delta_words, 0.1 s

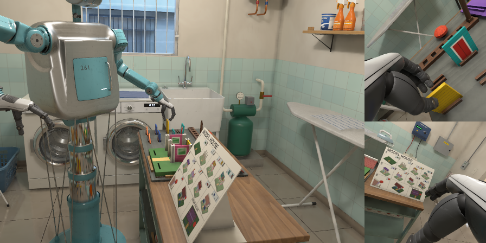R -467 320 985, 33 92 21, 94 -30 -18, 96, tips 15 -12 123, 21 106 124, 4 106 125. L -75 544 1974, 0 100 0, -98 1 -20, 20, tips 15 -30 125, 24 -64 126, 7 -65 125. Base. Camera 1450, 1 27 96, 100 -4 0

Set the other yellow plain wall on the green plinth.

Rt500500500 L down 13 close 9t500495500i500506500m500505500 B500500500
